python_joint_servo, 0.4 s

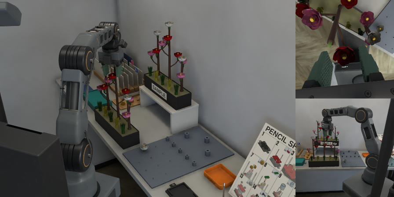R joints -11 19 80 0 82 6, 523 91 1127, 0 0 -100, 9 -100 0, 48. Torso joints 477. Camera -777 -683 1816, 79 37 -48, 41 -91 -3
arm.servo_j([-0.195, 0.323, 1.390, -0.003, 1.429, 0.108])
arm.gripper.move(0.048)
torso.move(0.477)

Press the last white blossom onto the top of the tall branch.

arm.servo_j([-0.115, 0.283, 1.367, -0.003, 1.493, 0.027])
